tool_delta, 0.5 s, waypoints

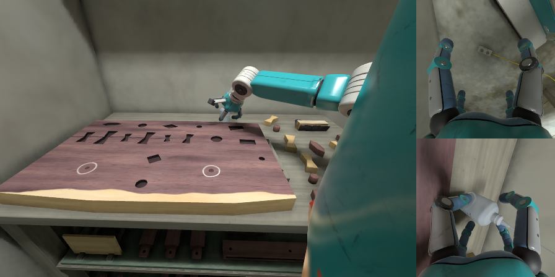R 73 262 675, -20 71 68, 51 -52 69, 65, tips 0 -39 123, 39 0 123, 0 39 123, -39 0 122. L -206 663 -406, 0 100 0, 62 0 79, 126, tips 0 73 123, 73 0 123, 0 -73 123, -73 0 123. Base. Head -52 30. Camera 1127, 0 50 86, 100 0 0

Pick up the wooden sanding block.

R497503442502501497502t500499500i501500500m500502500r499500501 L500500500 B500500500
